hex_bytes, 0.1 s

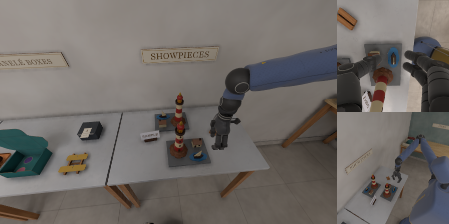R 247 593 400, 1 100 -1, 2 -1 -100, 50, tips 0 -37 177, 15 36 178, -15 35 178. Base. Camera 780, 0 69 72, 100 0 0

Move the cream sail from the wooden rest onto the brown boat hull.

done
